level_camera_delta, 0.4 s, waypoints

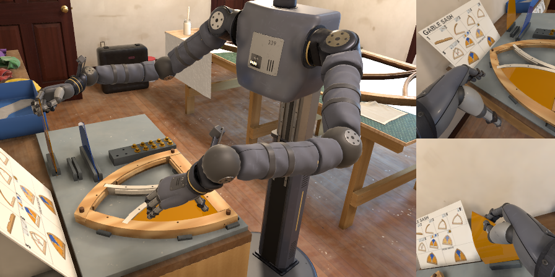R -499 538 1152, 10 41 -90, -97 -14 -18, 0, tips 21 65 112, 22 74 126, 5 74 125, -10 40 66, -21 39 60. L -48 567 721, 8 93 37, 99 -4 -13, 96, tips 15 12 123, 21 -106 124, 4 -106 125, -13 -107 122, -28 -104 102. Base. Camera 761, 2 47 88, 100 -3 0

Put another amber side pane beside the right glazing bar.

R500476500500499500500t503515486i500486498m499491497r500500498l500500500 L501500501499500500500 B500500500
